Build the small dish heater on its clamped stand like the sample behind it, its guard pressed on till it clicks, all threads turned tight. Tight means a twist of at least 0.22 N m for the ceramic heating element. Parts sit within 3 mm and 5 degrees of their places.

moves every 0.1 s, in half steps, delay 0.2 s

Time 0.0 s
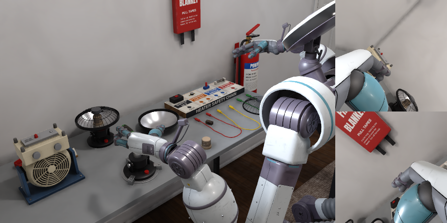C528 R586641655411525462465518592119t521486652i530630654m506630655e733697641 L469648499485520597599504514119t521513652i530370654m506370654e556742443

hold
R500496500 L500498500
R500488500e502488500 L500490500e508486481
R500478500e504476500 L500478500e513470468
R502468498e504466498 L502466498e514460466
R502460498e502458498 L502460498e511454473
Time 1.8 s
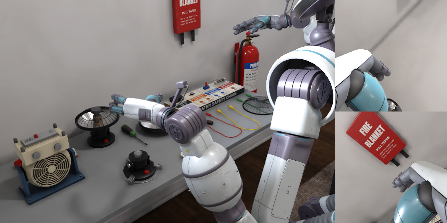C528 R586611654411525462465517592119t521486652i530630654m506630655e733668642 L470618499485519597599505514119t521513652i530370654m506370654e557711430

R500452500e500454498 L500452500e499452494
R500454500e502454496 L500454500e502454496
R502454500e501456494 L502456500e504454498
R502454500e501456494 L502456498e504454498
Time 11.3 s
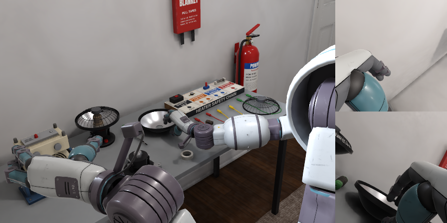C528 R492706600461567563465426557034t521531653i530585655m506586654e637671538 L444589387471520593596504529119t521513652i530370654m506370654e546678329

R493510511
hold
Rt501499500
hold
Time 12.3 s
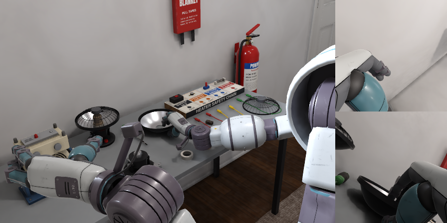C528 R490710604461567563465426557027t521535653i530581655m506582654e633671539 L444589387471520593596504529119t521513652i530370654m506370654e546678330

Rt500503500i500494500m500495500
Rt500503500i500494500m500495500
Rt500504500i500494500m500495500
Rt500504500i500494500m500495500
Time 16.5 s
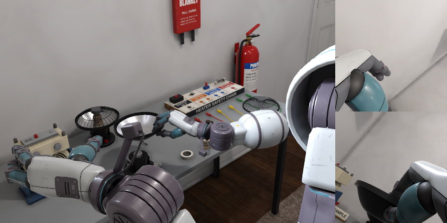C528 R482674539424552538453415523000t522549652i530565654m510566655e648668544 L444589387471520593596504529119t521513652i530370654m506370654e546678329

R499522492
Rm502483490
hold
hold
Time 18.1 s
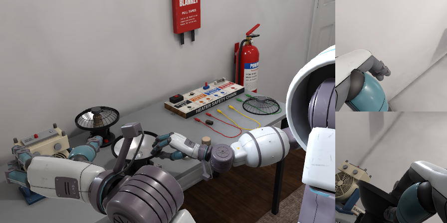C528 R480691527418548532454412514000t522549652i530565654m507566655e647674536 L444589387471520593596504529119t521513652i530370654m506370654e546678329

hold
R500500500 Li499500500m500508500
Li496500500m500532494
Li493500499m501562471
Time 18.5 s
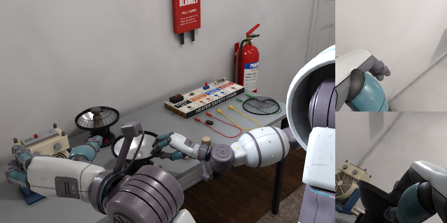C528 R480691527418548532454412514000t522549652i530565654m507566655e647674536 L444589387471520593596504529119t521513652i530370654m506370654e546678330

Li493500499m502564445
hold
hold
Lm501503491
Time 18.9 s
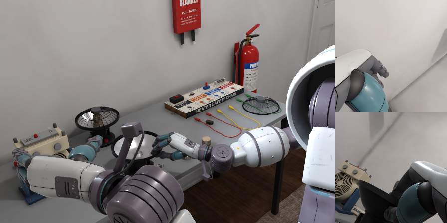C528 R480691527418548532454412514000t522549652i530565654m507566655e647674536 L444589387471520593596504529088t521514652i523371653m507439614e546678330

Lm501501493
hold
Rt508542478i498467481m500483490 Lt500499500i500505501
R500502500t503520492i499484493m500492496 L505506509498504504500t500496501i500511502
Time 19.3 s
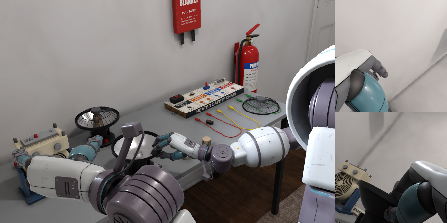C528 R480691527418548532454412514000t522549652i530565654m507565654e647674536 L444589387471520593596504529085t521514652i522371653m509445595e546678330

Rt500499500i500501500m501500500 L511516525495508509500t500493502i500513502
Rm501501500 L517530546489512513500t500491501i500513501
L525540564486516520500t500489500i500506500
Rt500500499i500500499m500500499 L531546575484522522500t500489500i500504500
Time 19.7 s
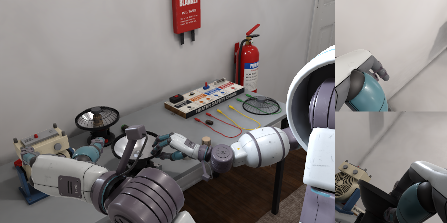C528 R480691527418548532454412514000t522547652i530567655m507567655e647674535 L446591390473522594596509525075t522509653i522383655m509445593e548678330

Rt500499499i500501499m500501499 L533550579483524524500
Rt500495500i500506499m500506499 L531550581483524526500t500485501i501519500m500500498
Rt500490501i500511499m500511499 L533552581483524526500t500499500i500502500m500500499
Rt500488502i500514500m499514500 L533550581483524526500t500498500i500502500
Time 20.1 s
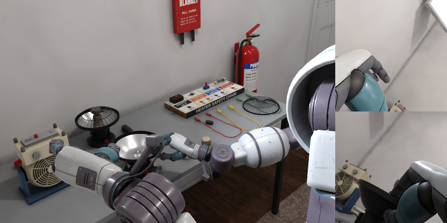C528 R480691527418548532454412514003t522546651i530569654m507569655e647674535 L452601406483530594596527509060t522497653i522388655m509445593e555682333

Rt500488501i500512500m499512500 L533550581483524524500t500503499i499491499m500500501e517506504
R510494497t499489501i500510501m499510501 L533550581483524524500
R523486491t500490500i500509500m499509500 L532550583483524524500t500501500
R535478486t500494500 L534550583483524526500i500499500
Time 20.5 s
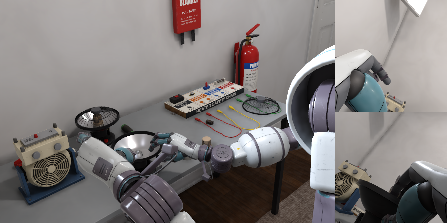C528 R480691527418548532454412514031t522533653i530583654m506583654e647674535 L459612423492539592589544489054t522493653i522392655m509445593e561683334

R540476483i500503500 L536550583483524526500
R547476487498502500500e541490509 L535550581483522526500
R554474494498504498500 L534550583481522524500
R568478510495508493500 L532550583481524524500e468496504
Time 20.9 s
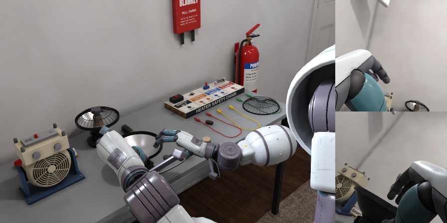C528 R486688525418548532454412514045t522526653i530591654m506591654e653673536 L466621438498548588578555471056t522494654i521390654m509445593e561683333

R580486529491514489500 L534550583481524524500
R588488544488518485500e573466524 L536548583483524524500
R592490550486518483500e572458530 L536550583483524524500
R592488552486520483500e570454530 L534550583483524526500
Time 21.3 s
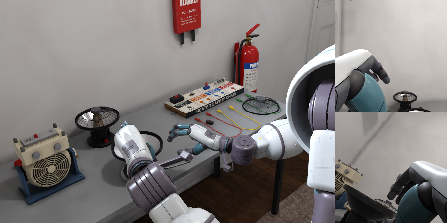C528 R502683528424554535451416522045t522525653i530590654m506591654e665669539 L474634457502561580559563450056t522494654i521390654m509445593e555682334

R592492552486520483500e567452527 L534550585481524526500
R590488552486520483500e565448527 L534548585481522524500
R592490552486520483500e563444527 L536550585481522524500
R592490552486522483500e559440527 L536550583483524526500
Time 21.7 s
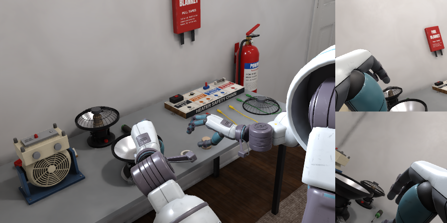C528 R522682539436566539445425537045t522525653i530590654m506591654e680660545 L482644474503571571537565434056t522494654i521390654m509445593e546682337

R591490554488522483500e557436528 L536550583483524526500
R591490554488520483500e555430526 L536550583483524524500
R591492554486520483500e555424526 L536552585481522524500
R591490554486520483500e551418526 L536550585481522526500
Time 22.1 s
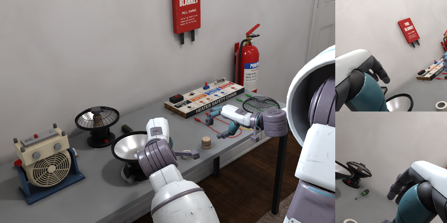C528 R542680549450576540444436552045t522525653i530590654m506591654e693648550 L489655490500579561514560421056t522494654i521390654m509445593e535681345

R591488554486520483500e549414525 L536548585483524526500
R588492552486520483500e545410525 L538550584483524524500
R584490549488520483500e539408524 L536550585483522524500
R569492540490516485500 L536550585483522524500
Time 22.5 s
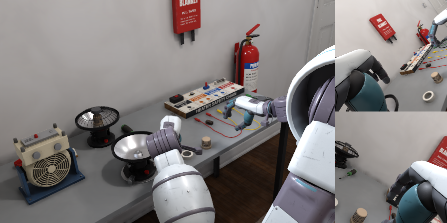C528 R561679560464585538445448566045t522525653i530590654m506591654e704631556 L496667507494586550489550414056t522494654i521390654m509445593e526681359

R552494530493512489500 L538550584483522524500e474494588
R528498517495508494500 L538552584483524526500e478494589
R511498509 L540552584483524526500e480492591
L538552582483522524500e480488593
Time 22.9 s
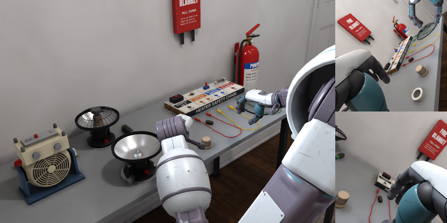C528 R575678568476590535448457574045t522525653i530590654m506591654e711614559 L504677524486590541468535412056t522494654i522390654m509445593e519680376

L539550582483522524500e485486594
L538552582483522524500e491484596
L535554581483522524500
L524556570486518520500
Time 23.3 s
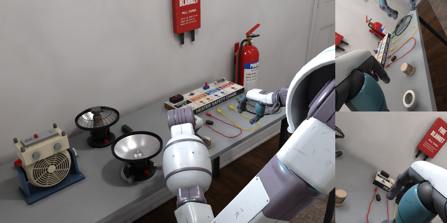C528 R576678568476591535449458575045t522525653i530590654m506591654e712613560 L511688541475591532449516416056t522494654i522390654m509445593e515678395

L512556557491514513500
L500554538495508507500
L490546521
L489528509
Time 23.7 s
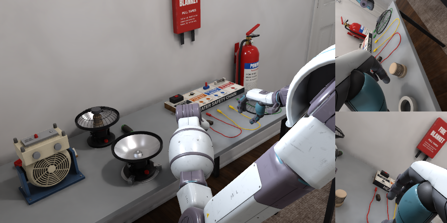C528 R576678568476591535449458575045t522525653i530590654m506591654e712613560 L515700555467590527438501422056t522494654i522390654m509445593e515675411

hold
L498502498
L500500498
hold
